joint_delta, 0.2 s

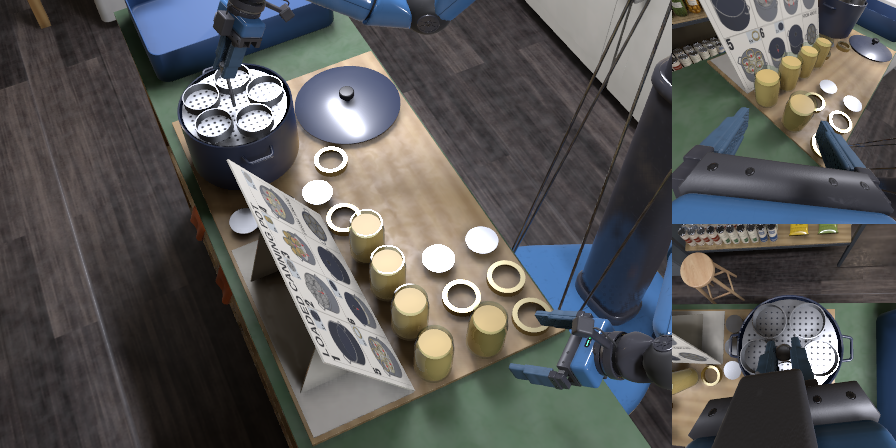R joints 32 34 84 18 -92 -33, 640 -490 249, 50 5 -87, 9 -100 0, 21. L joints 34 -1 104 56 -101 99, 462 253 158, 41 -71 -57, -87 -50 0, 94. Torso joints 829. Base. Camera 934 607 1288, -23 -52 -82, -87 49 -6

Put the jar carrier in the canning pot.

R500484477500538489479 L501500500500500500500 B500500500
